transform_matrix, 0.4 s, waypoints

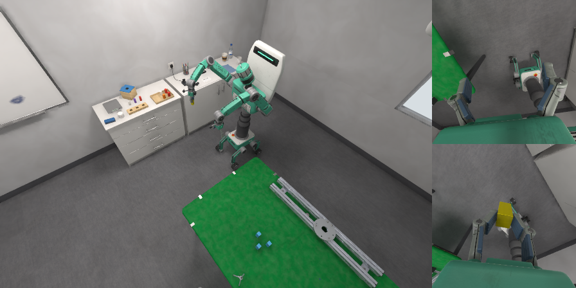R 555 -284 232, 0 0 -100, -79 -61 0, 26. L 580 230 218, 0 0 -100, 0 -100 0, 116. Base. Camera 1315 1182 1582, -37 -49 -79, -82 57 3
right matrix: 0.613 -0.790 -0.004 0.555 -0.790 -0.613 0.001 -0.284 -0.003 0.002 -1.000 0.232; gripper: 0.026
left matrix: 1.000 0.000 -0.001 0.580 0.000 -1.000 -0.001 0.230 -0.001 0.001 -1.000 0.218; gripper: 0.116
base: 0.000 0.000 0.000

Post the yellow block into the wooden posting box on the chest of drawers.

right matrix: 0.613 -0.790 -0.004 0.555 -0.790 -0.613 0.004 -0.285 -0.006 0.000 -1.000 0.232; gripper: 0.000
left matrix: 1.000 0.000 -0.002 0.580 0.000 -1.000 0.000 0.229 -0.002 0.000 -1.000 0.218
base: 0.089 -0.050 -0.001
